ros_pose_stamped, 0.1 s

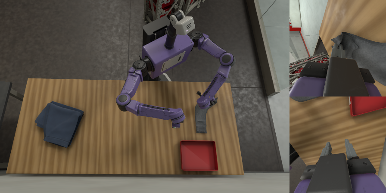R 512 -237 1021, 8 11 -99, 82 -57 0, 46. L 494 191 842, 0 75 -66, -1 -66 -75, 3. Base. Camera 590 -581 2274, -26 20 -94, 53 85 4
right_pose: {position: {x: 0.5122, y: -0.2369, z: 1.0211}, orientation: {x: -0.885, y: -0.461, z: -0.060, w: 0.031}}
right_gripper: {position: 0.0462}
left_pose: {position: {x: 0.4940, y: 0.1910, z: 0.8424}, orientation: {x: -0.912, y: 0.004, z: 0.000, w: 0.411}}
left_gripper: {position: 0.0033}
base: {forward: 0.0000, left: 0.0000, turn_left: 0.000}

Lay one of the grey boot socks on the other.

right_pose: {position: {x: 0.5122, y: -0.2369, z: 1.0210}, orientation: {x: -0.885, y: -0.461, z: -0.061, w: 0.031}}
left_pose: {position: {x: 0.4936, y: 0.1852, z: 0.8384}, orientation: {x: -0.892, y: 0.003, z: -0.001, w: 0.452}}
left_gripper: {position: 0.0143}
base: {forward: 0.0002, left: 0.0000, turn_left: 0.000}
